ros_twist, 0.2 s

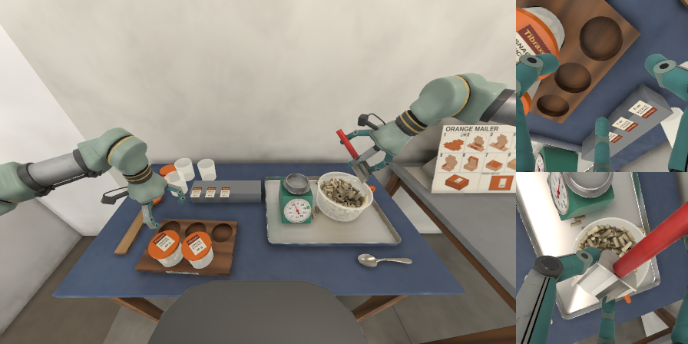R 539 -299 1049, 27 37 -89, 73 -69 -7, 88, tips 0 -11 147, 67 40 145, -53 42 145. L 454 304 922, 7 1 -100, 43 90 4, 97, tips 0 56 146, 49 -28 147, -49 -28 146. Base. Head 0 40. Camera 111 0 1368, 76 0 -65, 0 -100 0

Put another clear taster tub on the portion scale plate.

right_twist: {linear: {x: 0.000, y: 0.000, z: 0.000}, angular: {x: 0.00, y: 0.00, z: 0.00}}
right_gripper: {position: 0.074}
right_thumb: {thumb_x: 0.000, thumb_y: 0.000, thumb_z: 0.000}
right_index: {index_x: 0.000, index_y: 0.000, index_z: 0.000}
right_middle: {middle_x: 0.000, middle_y: 0.000, middle_z: 0.000}
left_twist: {linear: {x: 0.228, y: 0.069, z: -0.006}, angular: {x: -0.01, y: -0.21, z: -0.27}}
left_gripper: {position: 0.097}
left_thumb: {thumb_x: 0.000, thumb_y: 0.000, thumb_z: 0.000}
left_index: {index_x: 0.000, index_y: 0.000, index_z: 0.000}
left_middle: {middle_x: 0.000, middle_y: 0.000, middle_z: 0.000}
cmd_vel: {linear: {x: 0.000, y: 0.000}, angular: {z: 0.00}}
head: {pan: 0.00, tilt: 0.00}
